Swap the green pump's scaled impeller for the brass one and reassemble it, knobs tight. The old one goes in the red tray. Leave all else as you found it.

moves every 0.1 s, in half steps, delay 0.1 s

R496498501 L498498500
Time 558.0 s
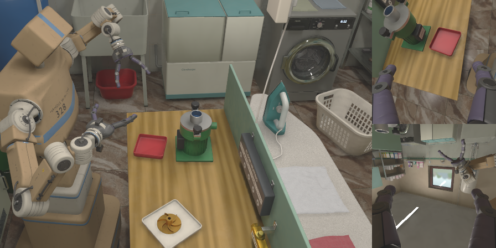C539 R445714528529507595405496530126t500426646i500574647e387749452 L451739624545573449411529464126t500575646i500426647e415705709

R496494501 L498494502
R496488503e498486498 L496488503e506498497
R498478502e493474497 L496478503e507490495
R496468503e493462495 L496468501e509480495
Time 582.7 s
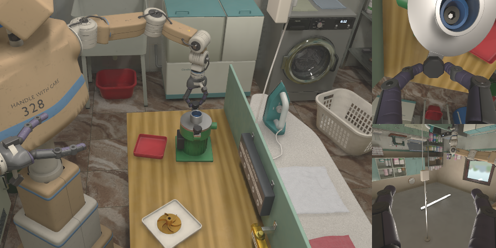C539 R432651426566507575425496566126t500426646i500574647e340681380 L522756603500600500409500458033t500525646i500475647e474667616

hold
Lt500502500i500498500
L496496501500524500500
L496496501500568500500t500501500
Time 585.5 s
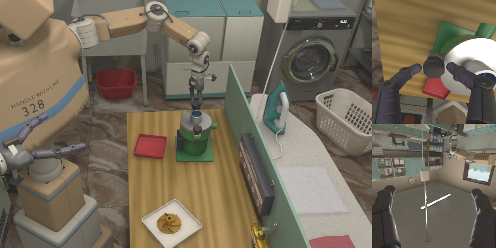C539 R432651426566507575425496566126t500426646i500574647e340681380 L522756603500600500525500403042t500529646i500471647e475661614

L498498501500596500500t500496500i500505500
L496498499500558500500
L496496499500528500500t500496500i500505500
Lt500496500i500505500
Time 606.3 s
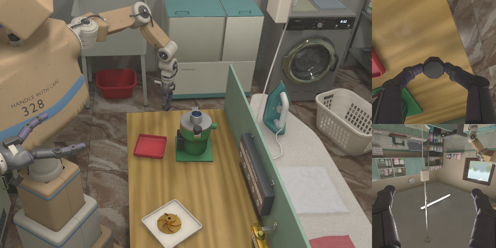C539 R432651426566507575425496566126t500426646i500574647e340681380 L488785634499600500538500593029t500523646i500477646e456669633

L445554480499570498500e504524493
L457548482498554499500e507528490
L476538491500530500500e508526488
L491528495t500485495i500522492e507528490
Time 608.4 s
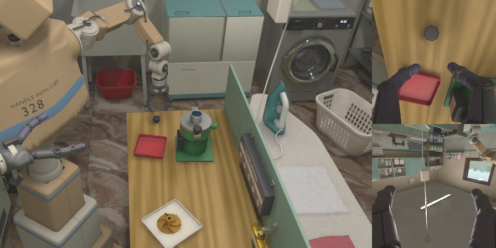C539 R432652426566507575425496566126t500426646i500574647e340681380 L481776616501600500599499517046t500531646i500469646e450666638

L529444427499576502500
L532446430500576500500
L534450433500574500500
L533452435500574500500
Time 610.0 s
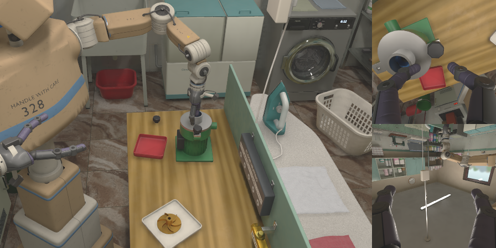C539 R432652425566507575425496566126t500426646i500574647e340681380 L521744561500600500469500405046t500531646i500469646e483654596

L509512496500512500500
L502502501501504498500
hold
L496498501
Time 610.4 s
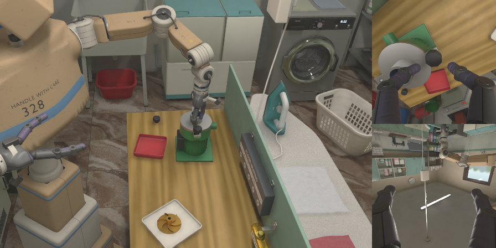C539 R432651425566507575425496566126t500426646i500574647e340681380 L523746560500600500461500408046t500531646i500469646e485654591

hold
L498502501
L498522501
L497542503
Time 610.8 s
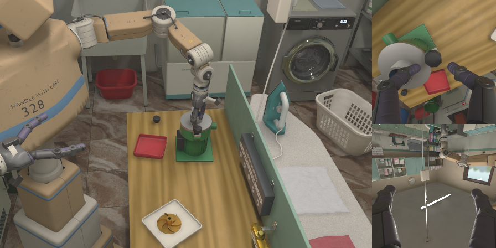C539 R432651425566507575425496566126t500426646i500574647e340681380 L523747560500600500461500408046t500531646i500469646e485655591

L499546504
L498536501
L498520501
hold
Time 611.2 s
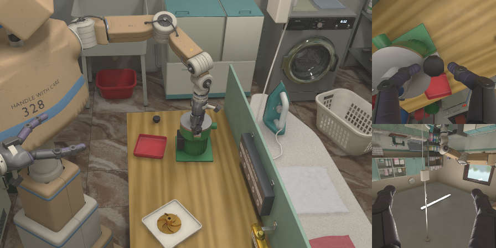C539 R432651425566507575425496566126t500426646i500574647e340681380 L523756560500600500461500408046t500531646i500469646e485660590

L498498501
Lt500494500i500506500
Lt500498500i500503500
Lt500489497i500516496
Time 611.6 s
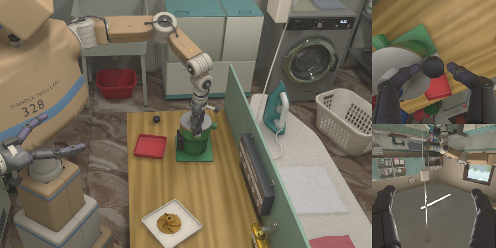C539 R432651425566507575425496566126t500426646i500574647e340681380 L523756560500600500461500408040t500529646i500471646e485660590

Lt500495500i500505500
Li500498501
Lt500496499i500509498
Lt500486495i500525491
Lt500477490i500538482
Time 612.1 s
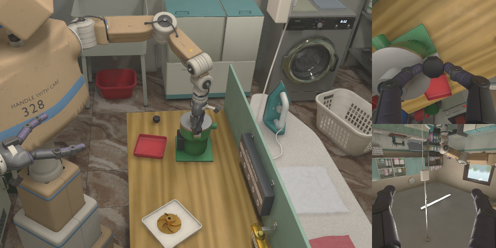C539 R432652425566507575425496566126t500426646i500574647e340681380 L523756560500600500461500408030t500523645i500476646e485660590

Lt500477490i500537482
Lt500475489i500538481
Li500537481
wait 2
L498498501500454500500
L498498501500408500500
L498496501498388499500
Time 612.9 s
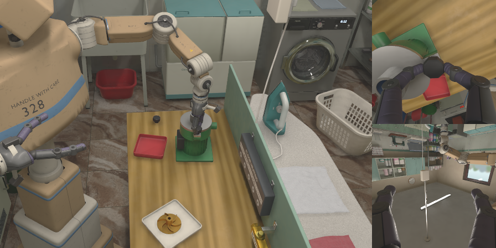C539 R432651425566507575425496566126t500426646i500574647e340681380 L523757560500600500473500404028t500522645i500478646e485661590

L498496501498384499500
L498498501500384500500
L496496501500384500500
L496496501500386500500e502506494
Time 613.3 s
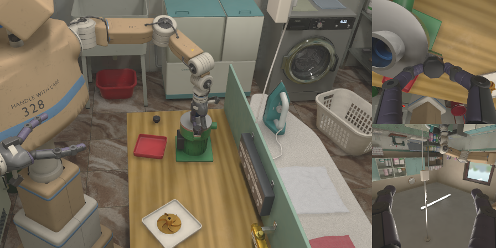C539 R432651426566507575425496566126t500426646i500574647e340681380 L523757560500600500552500415028t500522645i500478646e485664591

L496498501500388500500
L496498501500386500500e502500492
L496496501500384500500
L496496501500386500500e502498492
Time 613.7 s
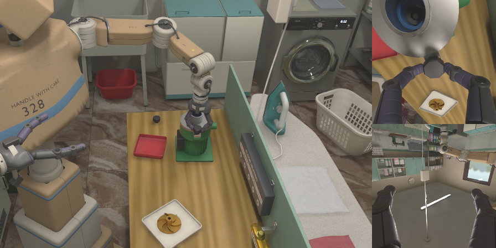C539 R432652426566507575425496566126t500426646i500574647e340681380 L523757560500600500598500481028t500523645i500478646e485665591

L496498501500386500500
L496496501500386500500e502500492
L496496501500384500500
L496496501500384500500e502498492
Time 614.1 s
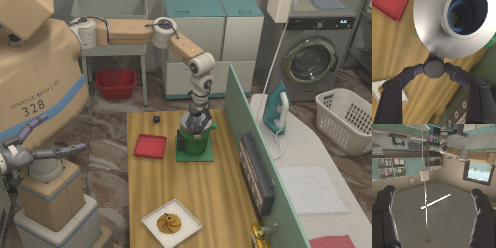C539 R432651426566507575425496566126t500426646i500574647e340681380 L523756560500600500581500559028t500523645i500478646e485666591

L496496501500384500500e503492490
L496496501500384500500
L496496501500384500500e500502494
L496496501500386500500
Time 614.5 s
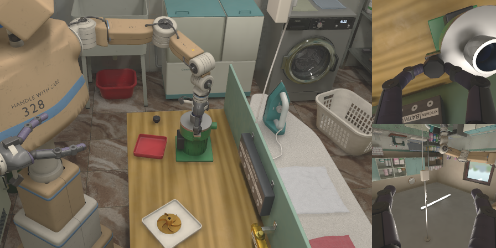C539 R432651426566507575425496566126t500426646i500574647e340681380 L523756560500600500510500600028t500523645i500478646e485665591

L496496499500386500500e500496492
L496496499500384500500
L496496499500386500500e500498492
L496496501500384500500
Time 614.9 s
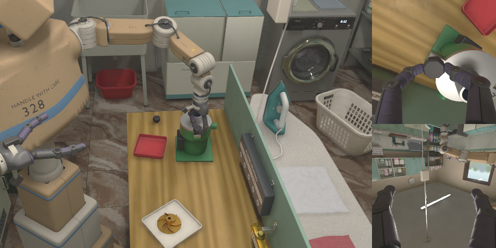C539 R432651426566507575425496566126t500426646i500574647e340681380 L523756560500600500434500575028t500523645i500478646e485665591

L496496499500386500500e500498494
L496496499500384500500
L496496499500392500500t500481493i500529488
L496498499500422500500t500493498i500511497
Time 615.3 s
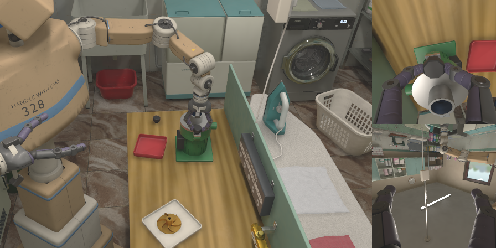C539 R432652426566507575425496566126t500426646i500574647e340681380 L523756560500600500400500500028t500522645i500478646e485666591

L496498499500458500500t500501500i500499500
L496498499500482500500t500503500i500497500
Lt500504500i500497500
L498498501
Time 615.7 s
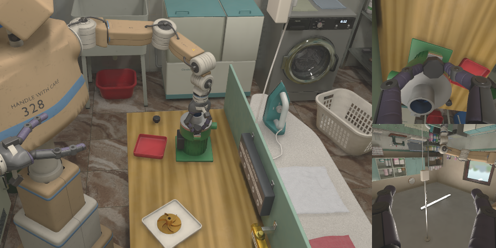C539 R432651425566507575425496566126t500426646i500574647e340681380 L523756560499600500407499462033t500524645i500475646e485667591

hold
Li500499500
Lt500501500
L497496503t500502500i500498500
L499498504t500502501
hold
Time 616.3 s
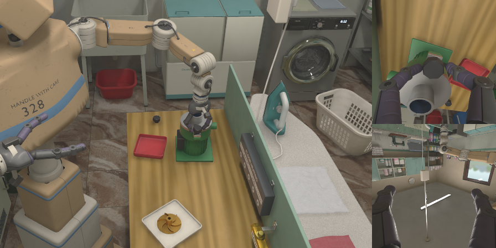C539 R432651425566507575425496566126t500426646i500574647e340681380 L523756560499600500407499462039t500528645i500472646e485667591

hold
hold
L498496501501546498500
L498496501501592498500e502486494
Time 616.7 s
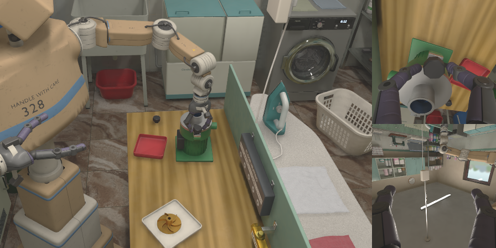C539 R432652425566507575425496566126t500426646i500574647e340681380 L523756560499600500406500465041t500529646i500471646e485667591

L498496501500614500500
L496498501499614502500
L496498501500614500500e505484491
L498496501498614499500
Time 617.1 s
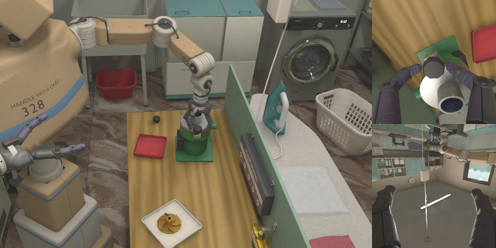C539 R432652425566507575425496566126t500426646i500574647e340681380 L523756560500600500410500544042t500529646i500471646e485665591

L497496503500614500500
L498498501500614500500
L498498501500616500500e504482487
L498496501500614500500
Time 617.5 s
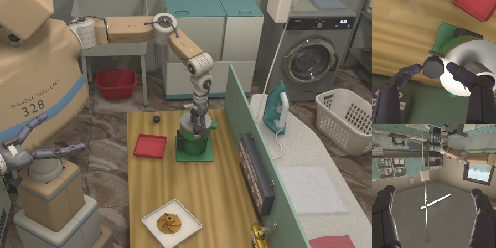C539 R432651425566507575425496566126t500426646i500574647e340681380 L523756560500600500472500596042t500529646i500471646e485661590

L498496501500614500500e502498492
L498498501500614500500
L497498503500616500500e503502497
L498496501500614500500
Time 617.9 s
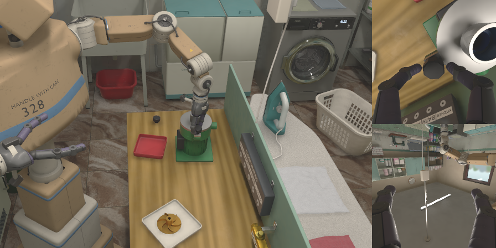C539 R432652425566507575425496566126t500426646i500574647e340681380 L523756560500600500552500586042t500529646i500471646e485659589

L498498501500616500500e504502495
L498496499500616500500
L497498503500614500500e501508496
L498496501500614500500
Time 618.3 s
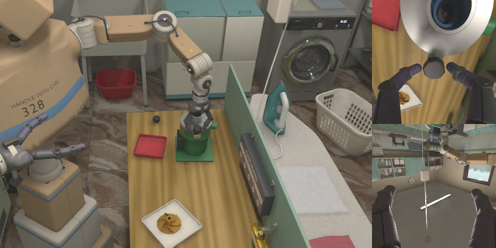C539 R432651425566507575425496566126t500426646i500574647e340681380 L524756560500600500598500519042t500529646i500471646e485659589

L497498503500614500500e502502494
L498498501498614499500e502504499
L498498501498618499500
L498498501501614498500e502500494
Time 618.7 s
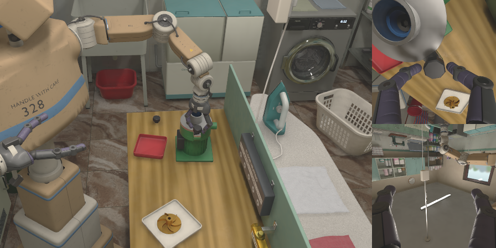C539 R432651425566507575425496566126t500426646i500574647e339681380 L523756560500600500580500440042t500529646i500471646e485659589

L498496501501614498500e501504496
L498496501500612500500
L498498501500614500500e502504494
L498498501500608500500t500495500i500505501
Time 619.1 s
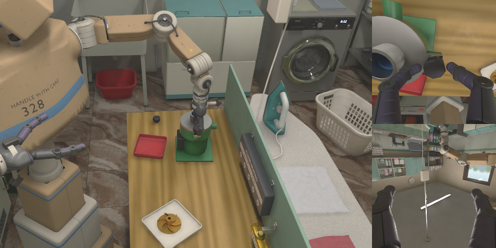C539 R432651425566507575425496566126t500426646i500574647e339681380 L523756560500600500509500400042t500529646i500471646e485659589

L497498503500576500500i500509501
L498496501500542500500t500495500i500504500
L498498501500518500500t500499500i500506500
Lt500493498i500510497
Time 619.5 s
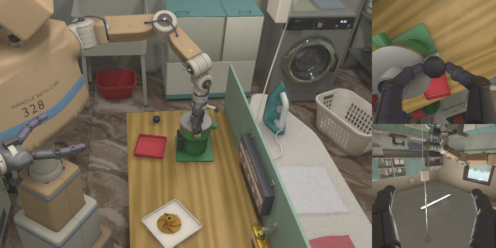C539 R432651425566507575425496566126t500426646i500574647e340681380 L523756560500600500462500408033t500525646i500476647e485658589

L498496501t500485495i500521492
Lt500479492i500529487
L498496501500492500500
L498496501500454500500t500479492i500529487
L498496501500412500500
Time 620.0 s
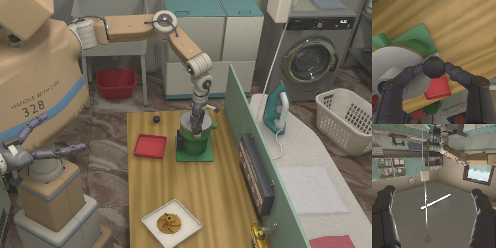C539 R432651425566507575425496566126t500426646i500574647e340681380 L523756560500600500466500406029t500524646i500478646e485658589

L498496501500390500500
L498496501500386500500
L498496501500382500500
L498496501501386498500
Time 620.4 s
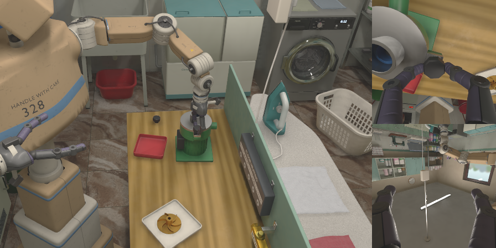C539 R432652425566507575425496566126t500426646i500574647e340681380 L523756560500600500543500409029t500523646i500478646e485662590

L498496501501384498500
L497496503500386500500
L497496503500384500500e502508494
L497496503500384500500
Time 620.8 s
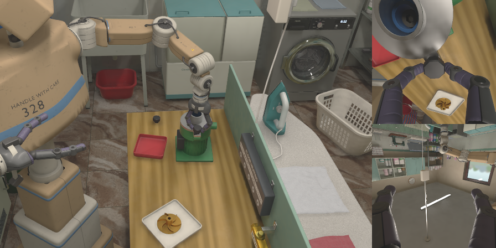C539 R432652425566507575425496566126t500426646i500574647e340681380 L523756560500600500596500471029t500523646i500478646e485665591

L497496503500386500500e502498492
L497496503500386500500
L497496503500386500500e502496492
L497496503500386500500
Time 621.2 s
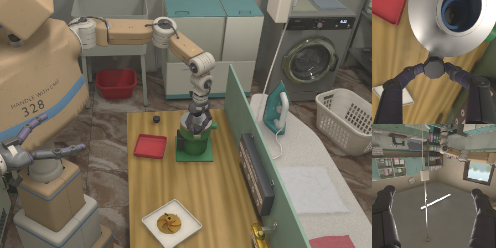C539 R432652425566507575425496566126t500426646i500574647e339681380 L523756560500600500586500551029t500523646i500478646e485666591

L497496503500386500500e502496492
L497496503500384500500
L497496503500386500500e502498492
L497496503500384500500
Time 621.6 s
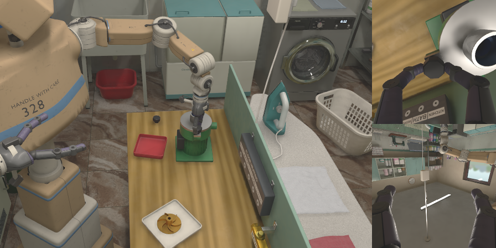C539 R432651425566507575425496566126t500426646i500574647e339681380 L524756560500600500520500598029t500523646i500478646e485665591

L495496503500384500500e502500494
L495496503500384500500e502494492
L498496501500384500500
L498496501500386500500e503502490
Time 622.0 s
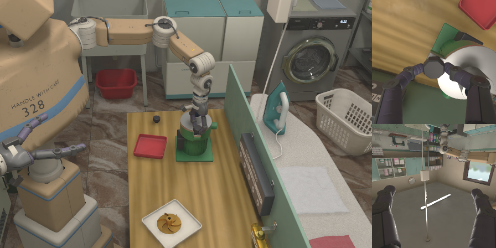C539 R432651425566507575425496566126t500426646i500574647e339681380 L524756560500600500440500580029t500523646i500478646e485665591

L496496501500388500500e500498492
L496496501500384500500e502500492
L498496501500384500500e500500492
L498496501498392499500t500485495i500522492
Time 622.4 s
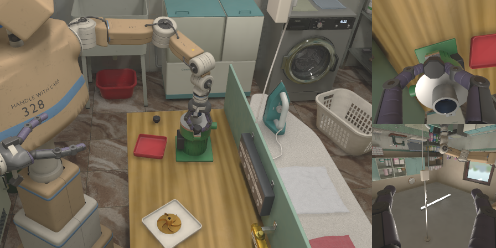C539 R432652425566507575425496566126t500426646i500574647e339681380 L523756560500600500401500510028t500523646i500478646e485665591

L498496501498422499500t500495499i500508498
L498496501500458500500t500501500i500499500
L498496501500482500500t500503500i500497500
Lt500504500i500495500
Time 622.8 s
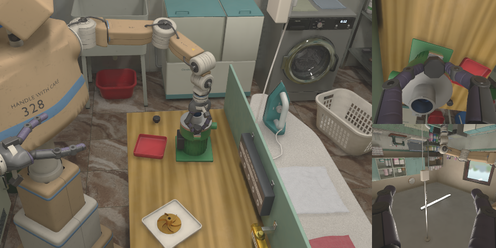C539 R432651426566507575425496566126t500426646i500574647e339681380 L524756560500600500407500463032t500525646i500476647e485666591

Lt500505500i500494500
Li500496500
L496498501500508500500t500502500
L496498501500548500500
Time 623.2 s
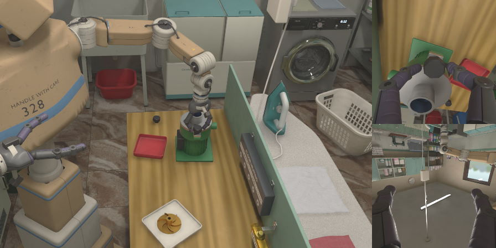C539 R432651425566507575425496566126t500426646i500574647e339681380 L524756560500600500407500462042t500530646i500471647e485667591

L498498501500590500500
L498496501500610500500e503482488
L498496501500612500500
L498496501500616500500
